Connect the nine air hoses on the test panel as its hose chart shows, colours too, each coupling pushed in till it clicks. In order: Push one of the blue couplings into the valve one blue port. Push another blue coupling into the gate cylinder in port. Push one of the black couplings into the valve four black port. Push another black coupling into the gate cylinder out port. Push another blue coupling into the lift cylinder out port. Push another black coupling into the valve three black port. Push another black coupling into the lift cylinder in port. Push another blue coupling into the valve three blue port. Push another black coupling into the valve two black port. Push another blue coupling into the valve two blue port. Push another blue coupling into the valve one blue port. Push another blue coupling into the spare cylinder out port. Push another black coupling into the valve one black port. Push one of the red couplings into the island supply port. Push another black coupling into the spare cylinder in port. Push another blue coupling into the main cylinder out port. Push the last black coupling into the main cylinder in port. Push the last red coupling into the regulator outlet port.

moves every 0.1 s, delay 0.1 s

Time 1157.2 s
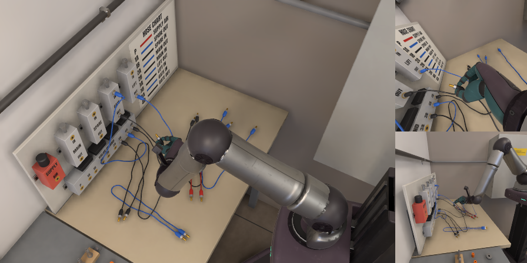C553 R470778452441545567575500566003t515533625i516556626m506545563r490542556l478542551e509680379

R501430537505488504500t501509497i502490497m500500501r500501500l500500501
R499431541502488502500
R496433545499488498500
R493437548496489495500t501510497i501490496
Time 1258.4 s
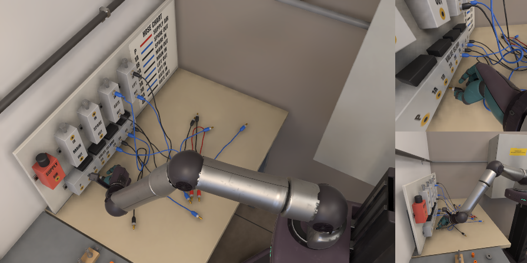C553 R419811432438571533547500588012t515528625i515566625m507544574r490541566l478539559e496710379

R495514503
R496510502
R499505501
hold
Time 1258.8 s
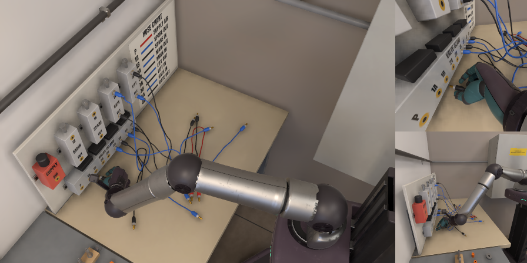C553 R417815433437570533547500588012t515528625i515566625m507544574r490541566l478539559e495714379

hold
hold
hold
hold
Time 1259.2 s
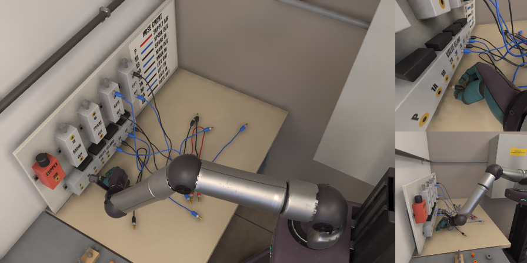C553 R417815433436570533547500588012t515528625i515566625m507544574r490541566l478539559e495715379

hold
R499500501500499500500t499505500i500496500
R497500502500497500500
Rt499505500i500496500
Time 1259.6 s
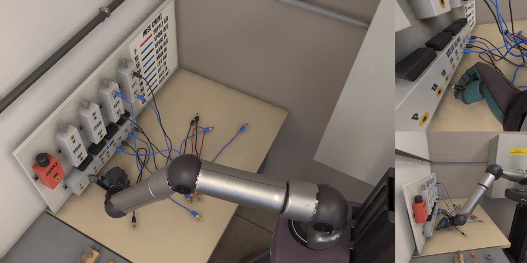C553 R417815433436570533546501589009t516530625i515564625m507544574r490541566l478539559e495715379

Rt499505500i500496500
Rt499505500i500496500
Rt499506499i501495500
Rt499503498i500498499
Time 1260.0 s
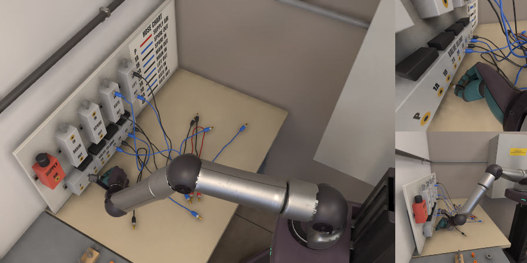C553 R416815433436570532544500590003t516534625i515560626m507544574r490541566l478539559e495715379

Rt499508497i501494497m500500499r500500499l501500499
Rt500512496i502489496m500500497r500500497l501500497
R501500500t500509498i502492498
Rt500507498i501494498m500500497r500500497l501500497
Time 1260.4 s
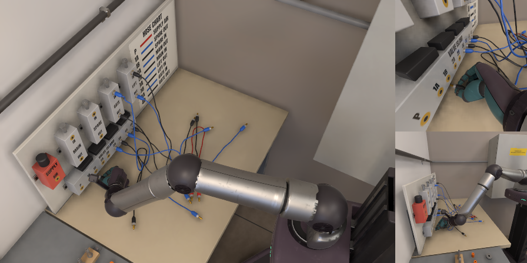C553 R416815433436570532544500590001t516535624i516559625m507544572r490541564l479539557e495715379

Rt499505499i500495499m500500497r500500497l500500498
Rt499507498i500493498m500500497l500501498
R504497499t500509497i501491497m500500497r500500497l500501498
R509494497500501500500t500511496i502489496m500500497l500501498
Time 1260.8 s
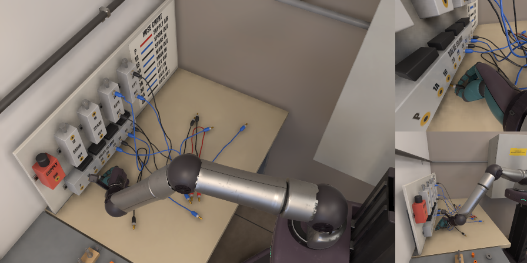C553 R416815433436570532544500590002t516535624i516559625m507544569r490540561l479540554e495715379

R516487496500501499500t500512496i502488496m500500497r500501497l500501498
R522480497500502498500t500508498i501493498m500500497l500501498
R524475502499502498500t500506499i500495499
R525474508498502498500r499501499
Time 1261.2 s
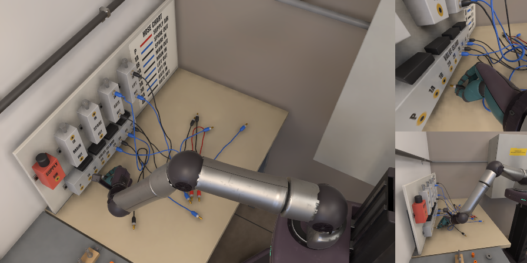C553 R420812432437570532545500589001t516535624i516559625m507544565r491541558l478541552e496710379

R524475516498502498500r499501500l500500501e510470506
R522477521498502497500i501494498m500500501
R518481525499502497500
R514485526
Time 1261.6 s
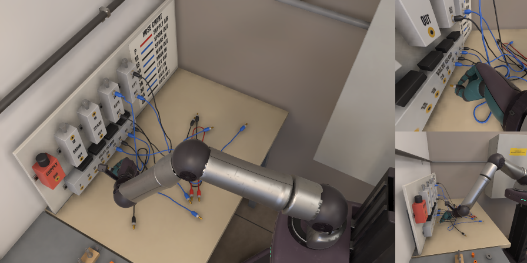C553 R427804437439573532547500588002t516535625i516559626m507544565r490542558l478541552e499700380

R508491523t500508498i501493498
R503495518
R501497512
hold
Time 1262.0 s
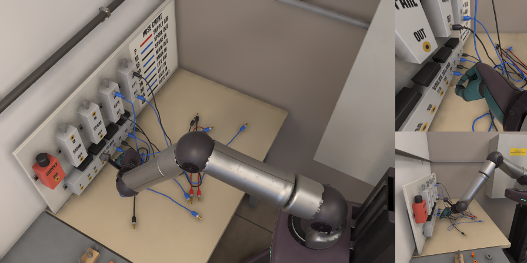C553 R429802443441573533548500588001t515536625i516560626m507544565r490542558l478541552e501697384

hold
hold
hold
R499499501501501502500
R497499501501502503500
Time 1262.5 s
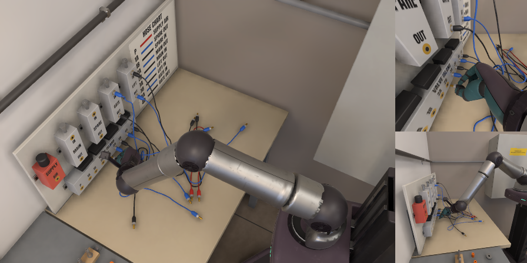C553 R429801444441574533548500588001t515536625i516560626m507544565r490542558l478541552e501697385

R496499501501502503500
R496499502
R497499502
R498499502501500501500
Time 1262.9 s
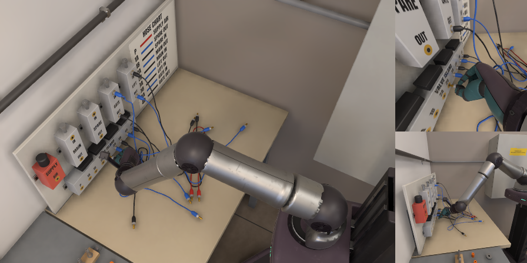C553 R428801445439572534550500587001t515536625i516560626m507544565r490542558l478541552e501699384

R498499502
R498499502
hold
hold
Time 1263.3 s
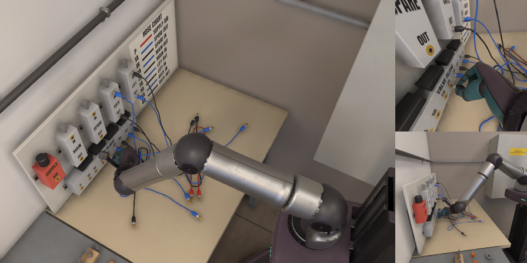C553 R427801445439571535550500587001t515536625i516560626m507544565r490542558l478541552e500699384

hold
R500500501t501509497i502491497
R499500501i502490497m500500499
R498500501500501500500t501510497r500501499l500500499
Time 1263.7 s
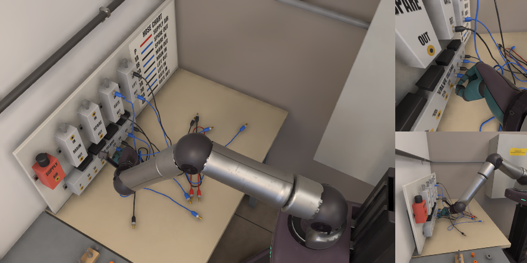C553 R427801446439571535550500587001t515536625i516560626m507544565r490542558l478541552e500700384

Rt501511497i501489497m500501498
R498499501500502500500t501512496i501487496r500501498
Rt502514495i502485495
R498499501500502501500t502517494i503483494
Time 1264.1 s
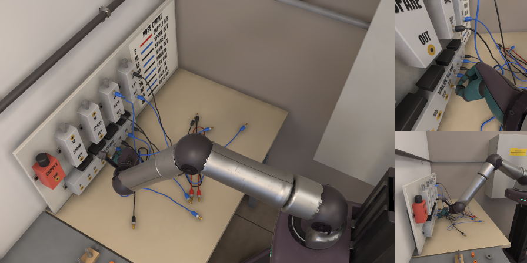C553 R426801446439571536551500586001t514537625i516559626m507545564r490543557l478541552e500700385

R498499501500502501500t503518493i503481493
R498500501500503501500t503520493i504480492
R498500501500503501500
R497500501500503501500m500500499
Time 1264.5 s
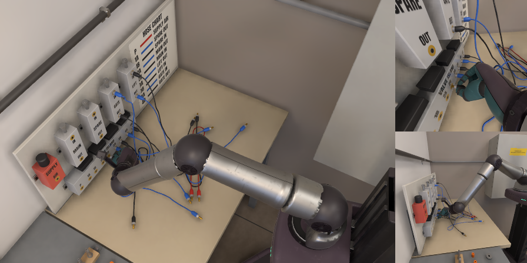C553 R426801446440571537553500585000t513538624i516559626m507545563r490543556l478541551e500701385

R496499501500503501500i502479492
hold
R496499501
R499500501t504510496i497490496l500501499
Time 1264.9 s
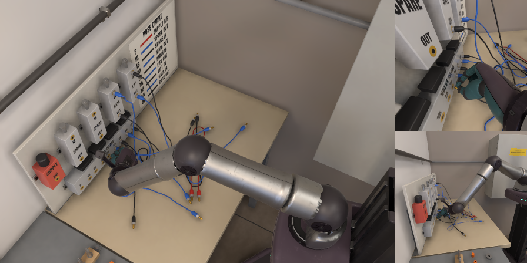C553 R425801446441570539556500583000t513545622i522550624m507545562r490543556l478541551e499703385

R500499501t504512495i497489495
Rt503498503i496501502m499498512r500497510l501497509
Rl501497509
Rt505502501i500498500
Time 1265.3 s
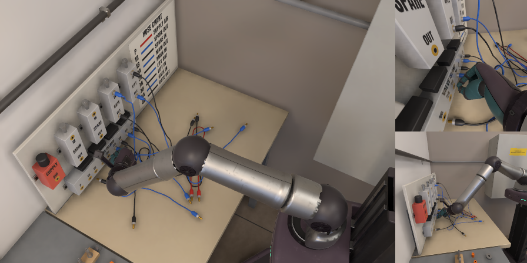C553 R424801446441570540556501583000t510544623i517552625m507544565r490542558l478541552e499703385

Rt504505500i500496499
Rt504509497i501490497m500500499r500500499l501500500
Rt505516493i503483493m500500497r500500497l501500497
Rt505523491i504477490m500500497
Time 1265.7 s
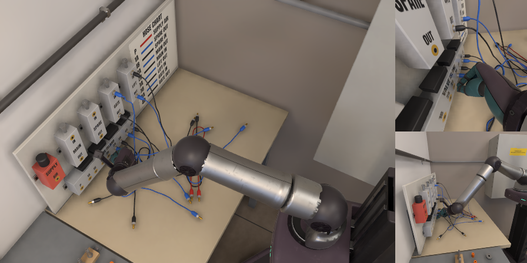C553 R424801446441570540556501583000t511543625i516552626m506543574r490540566l479539559e499703385

Ri504478490m500500497r500500497
Rm500500497r500500497l501501497
Rm500500497
Rm500500497r500500497
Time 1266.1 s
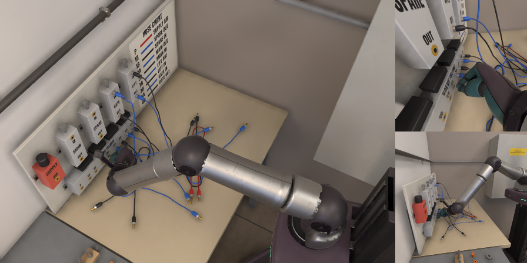C553 R424801446441570540556501583000t509545624i518549625m506543570r490540562l479539556e499703385

Rm500500497r500501497l500500498
Rm500500497l500500498
Rm500500497r500501498l500500498
Rm500500497r500501498l500501498
Rl500501499
Rm501500497r500501499
Rm501501497r500501499l500501499
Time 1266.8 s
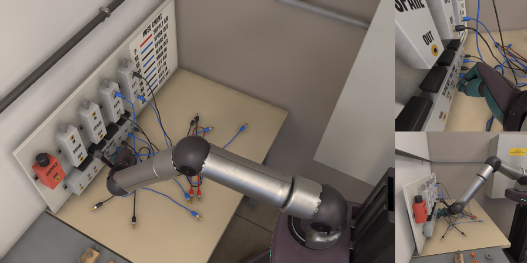C553 R424801446441570540556501583000t509545624i518549625m506545564r490542557l478541551e499703385

Rr499501499
Rr499501499
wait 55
R503498491500497500500t508518493i503483492m500499500r500500501l500500501
R505497481501493501500t507505498i501495497m500500502r500499502l501499503
R503497472502487502500t506490500i498513501m500499505r500498506l501498507
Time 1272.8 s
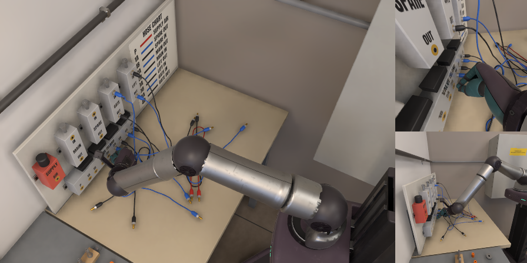C553 R424801446440570539555500584000t509544624i517549625m507545563r490543556l478542551e499703385

R501497468502481503500t506484500i498518501m500499506r501497507l501498505
R498498468502477503500i498514500m499500506r500499507
R496499469501475503500l500500502
R495500471500475502500m500500502r500500502l500500502
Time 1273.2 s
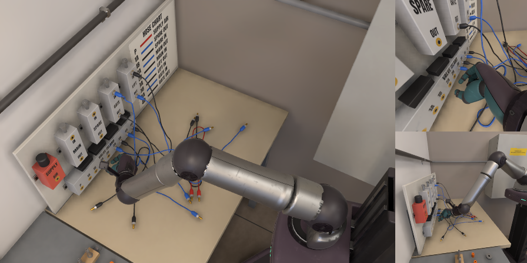C553 R424800436432568528538500593010t515530624i515565625m506545570r490540564l479540557e500698379

R494501473500474502500m500500502r500500501
R494502474500474501500l500500501
R494503474500474501500l500500501
R494504475499474500500m500499501
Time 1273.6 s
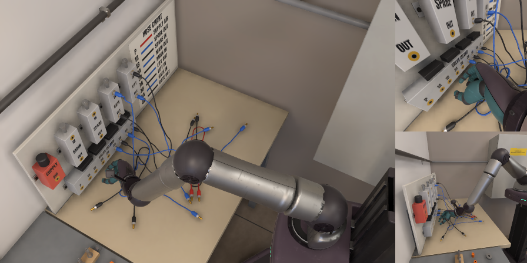C553 R421801426425566509512500599013t515528624i515566625m506545573r490540566l478540559e500694375

R494505475499474500500
R493505475499473500500m500499501
R494505476500473499500
R494506478500473498500m500500501
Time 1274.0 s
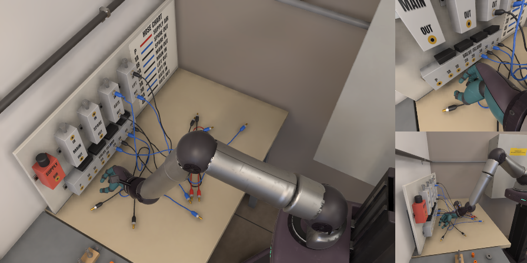C553 R419803418426566488484500599012t515528624i515566625m506544574r490540566l478540559e502693381

R494507479501474497500
R495509482501476497500
R495511486502478497500
R497513490501482498500
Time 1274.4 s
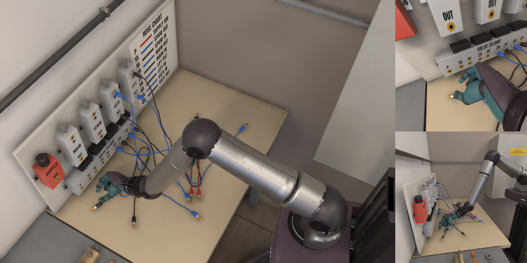C553 R418805411434569470459500591012t515528624i515566625m506544574r490540566l478540559e505694391

R498514494501487498500
R499511497
hold
hold
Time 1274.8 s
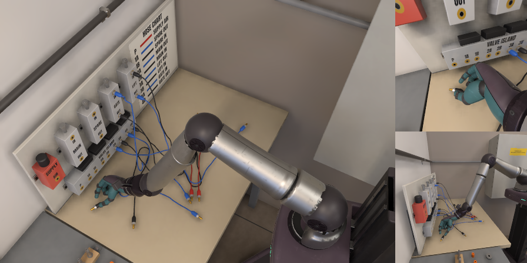C553 R417810408440571462447500585012t515528624i515566625m506544574r490540566l478540559e506698398

R501500500
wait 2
R498503498500498500500
R495507496500496500500
R495512496
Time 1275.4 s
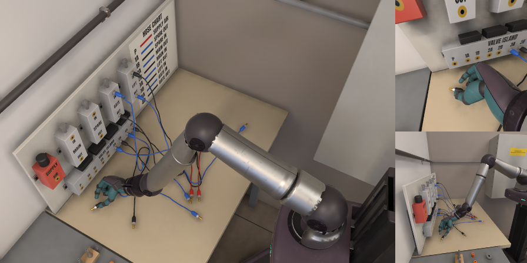C553 R417810408441571462446500584012t515528624i515566625m506544574r490540566l478540559e506699399

R497515497500497500500e496515502
R499512499
R500508499
hold
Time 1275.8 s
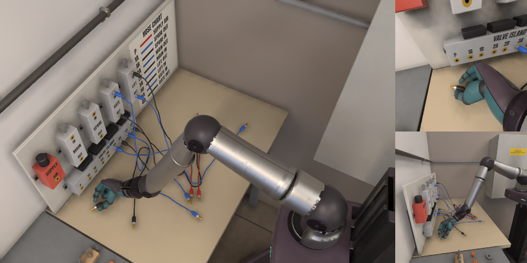C553 R415814407442571459443500582012t515528624i515566625m506544574r490540566l478540559e505703400

hold
hold
hold
Rt499505500i500497500
R501501500
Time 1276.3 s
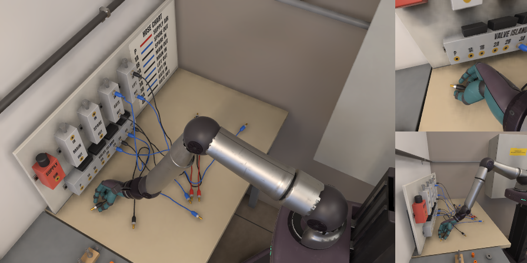C553 R415815407442571459443500582012t516528624i515566625m506544574r490540566l478540559e505704400

Ri500496500
Rt499505500i500496500
Rt499505500i500496500
Rt499505500i500496500
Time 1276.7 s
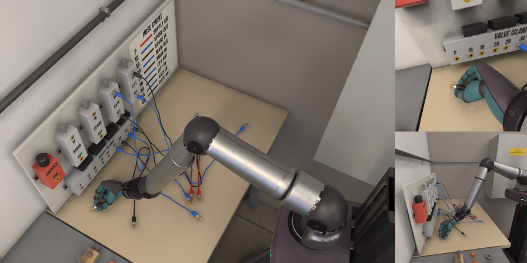C553 R415815407442571459443500582005t516533625i516562625m506544574r490540566l478540559e505704400

Rt498506499i500496500
Rt498503499i500498500
Rt499507498i501494498m500500498r500500499l501500499
Rt500511496i502489496m500500497r500500497l501500497
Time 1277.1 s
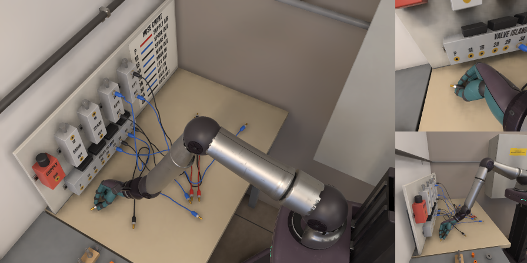C553 R415815407442571459443500582002t516535625i516560626m506544574r490540566l478540559e505704400

Rt500513496i502488496m500500497
Rt500513495i502488496m500500497r500500497
Rt500513496m500500497r500500497l501500498
Rm500500497l501501498
Rm500500497r500500497l500501498
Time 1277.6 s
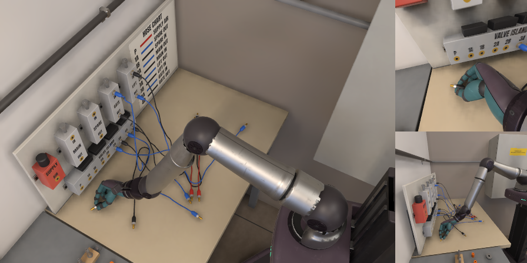C553 R415815407442571459443500582001t517536624i516559625m506544570r490540561l479540555e505704400

hold
Rm500500497r500501497l500500498
hold
Rm500500497r500501498l500501498
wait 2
R503494501500503501500m500501498r500501499l500501499
R505487503500506502500
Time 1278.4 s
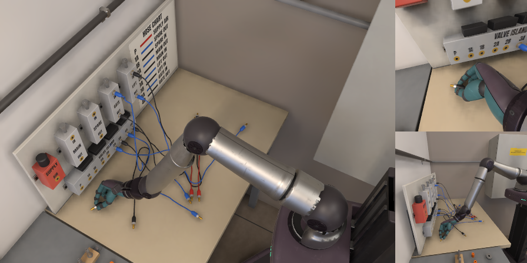C553 R415815407442571459443500582001t517536625i516559625m507544564r490541557l478541552e505704400

R508483506499513503500t499511497i501490497r499501499
R511483508499518503500t499507498i500494498r499501500
R514488509498522503500t500506498i501495498m500499502r500501501l501499501
R515492511499524503500t500507498i501494498
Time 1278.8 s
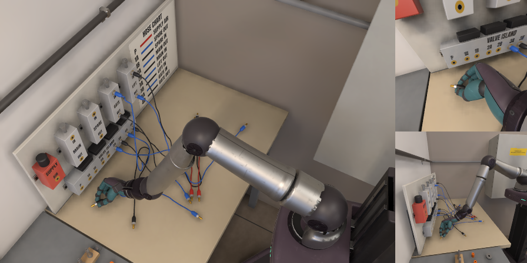C553 R417811409437569465452500588002t515536625i516560625m507545562r490542556l478542551e504700396

R515495513499525502500t500508498i501492498r500500501
R515496514500526501500t500509497i501491497
R515496514500526500500t501510497i502489497m500501499r500500499
R515497514501526499500t501512496i502488496l500500499
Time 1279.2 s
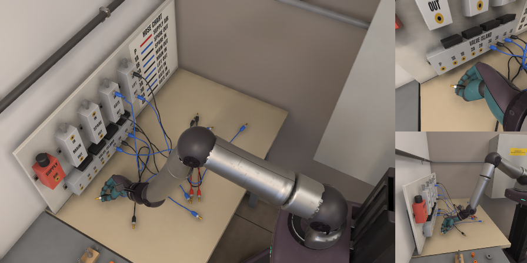C553 R420809413428567481475500597001t515536625i516560625m507544564r490542557l479541552e502697386

R515497515501526498500
R515498515501525497500
R515499516500525496500
R515499516499525495500r499501499
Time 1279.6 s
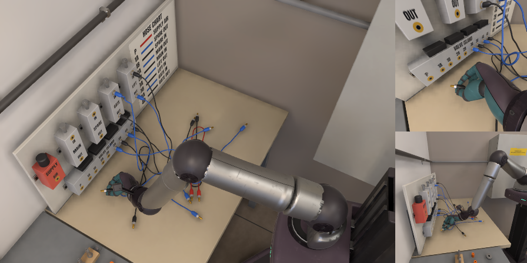C553 R425809418427568502502500600001t515536625i516560625m507545563r490542556l478541551e500697376

R515500517498525494500
R516501518498524493500
R516501519497523493500
R516502519497521493500t501508498i501492498m500500499
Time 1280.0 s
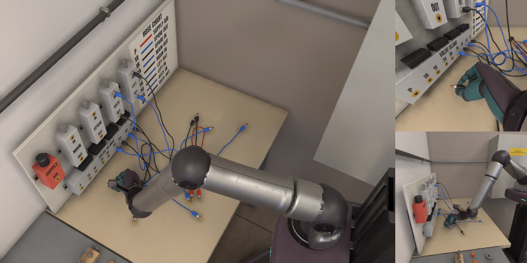C553 R429809424433572519528500596001t515537625i516560625m507545563r490543556l478541551e499697373

R515502518497516494500t501505499i501495499m500500501r500500501l500500501
R514502516498512495500m500499502r500499502
R510501511498507497500m500499503l501499502
Rt500506498r500499502
